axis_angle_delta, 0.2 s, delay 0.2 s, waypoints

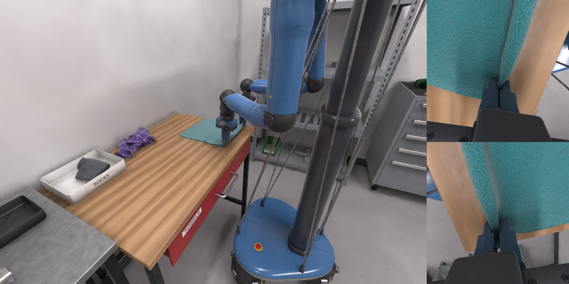R 327 -176 872, 7 0 -100, 100 -2 7, 11. L 333 52 872, 7 0 -100, -100 1 -7, 6. Base. Camera -38 820 1361, 43 -75 -50, -88 -48 -4

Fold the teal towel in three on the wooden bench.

right position: -4.8 0.0 0.1; rotation: 0.04 1.00 0.00 0.8; gripper: 0.6
left position: -4.8 0.1 0.1; rotation: -0.51 0.86 0.06 0.8; gripper: 0.5
base: 0.0 0.0 0.0
